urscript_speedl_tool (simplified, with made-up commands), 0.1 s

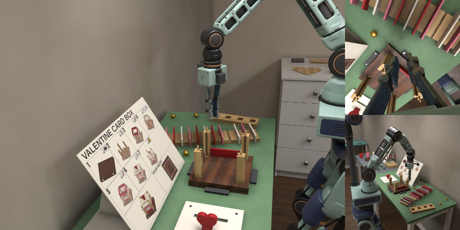R 125 468 1068, 0 100 -1, 76 1 65, 18. Base. Camera 1464, -2 40 92, 100 6 0

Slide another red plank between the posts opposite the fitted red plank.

speedl(in_tool([0.165, 0.029, 0.018, 0.03, -0.01, 0.73]), a=5)
rq_move(216)
set_base([0.000, 0.000, 0.00])
